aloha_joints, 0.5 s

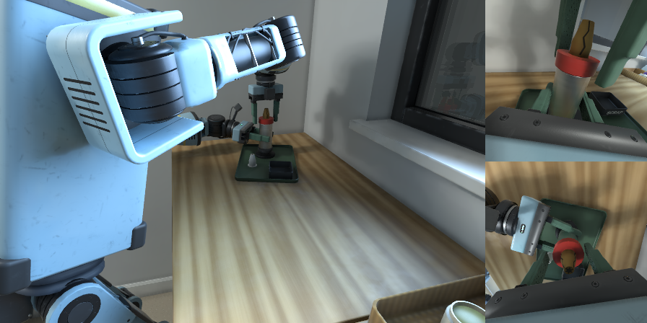R joints 116 9 -112 56 -71 79 168, 609 -96 144, 0 -1 -100, 82 -57 1, 68. L joints 60 0 -38 53 106 -43 96, 615 -107 79, 30 -95 -10, -95 -30 0, 47. Torso joints 477. Base. Camera -222 -613 421, 73 54 -41, 59 -80 -1
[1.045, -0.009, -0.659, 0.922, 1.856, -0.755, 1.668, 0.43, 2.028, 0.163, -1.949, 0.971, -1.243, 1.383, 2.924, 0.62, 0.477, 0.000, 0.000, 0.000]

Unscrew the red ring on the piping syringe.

[1.045, -0.009, -0.658, 0.920, 1.855, -0.755, 1.666, 0.34, 2.024, 0.157, -1.947, 0.944, -1.241, 1.389, 2.906, 0.37, 0.477, 0.000, 0.000, 0.000]
